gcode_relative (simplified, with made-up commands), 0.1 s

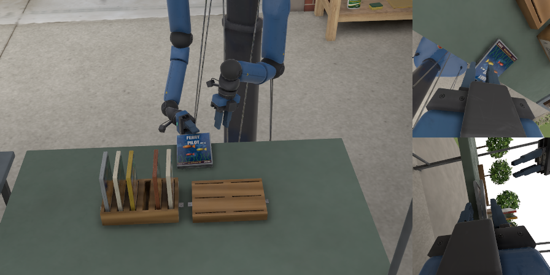R 362 19 8, 52 85 0, 0 0 100, 42. L 396 157 136, 19 -8 -98, 85 -49 20, 27. Base. Camera 1762 850 1303, -68 -38 -63, -47 88 -2

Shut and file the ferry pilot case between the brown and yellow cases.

T1 G91 G1 X-0.6 Y0.0 Z0.5 A0.0 B0.0 C0.0 S1.9
